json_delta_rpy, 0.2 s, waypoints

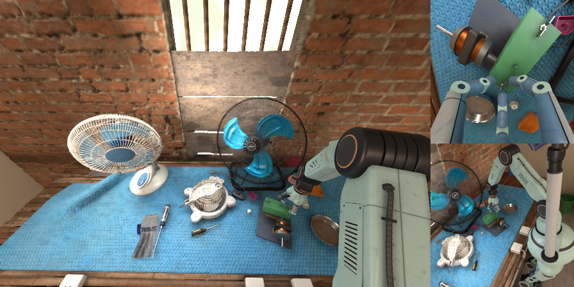R 456 -173 857, -1 0 -100, 95 -32 -1, 28, tips 0 -22 146, 19 11 147, -19 11 146. Base. Camera 57 211 1569, 80 1 -60, 1 -100 0

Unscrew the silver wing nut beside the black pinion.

{"arm": {"position": {"x": 2.3, "y": -0.2, "z": -0.1}, "grip": 0.07, "thumb": {"thumb_x": 0.0, "thumb_y": 7.7, "thumb_z": -0.9}, "index": {"index_x": -8.7, "index_y": -5.1, "index_z": -1.7}, "middle": {"middle_x": 8.1, "middle_y": -5.2, "middle_z": -1.7}}, "base": {"forward": -0.1, "left": 0.0, "turn_left": 0.0}}
